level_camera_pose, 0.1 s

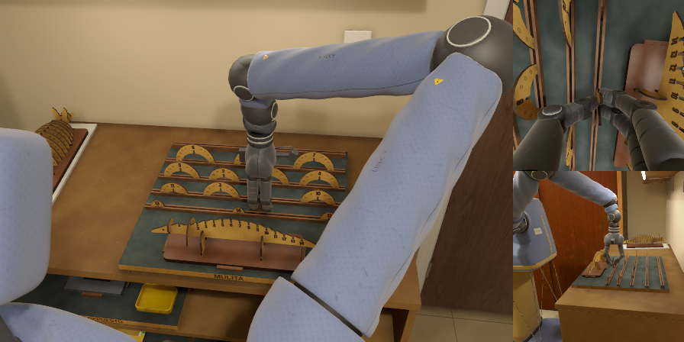R -17 830 860, 0 100 -6, -14 -6 -99, 0, tips 0 -10 176, 15 9 178, -15 10 178. Base. Camera 905, -2 65 76, 100 4 0
R496708465500600494486494401000t500500500i500500500m500500500 B500500500

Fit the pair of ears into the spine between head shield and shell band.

R491703463501600494499494400000t500527484i500478489m500478489
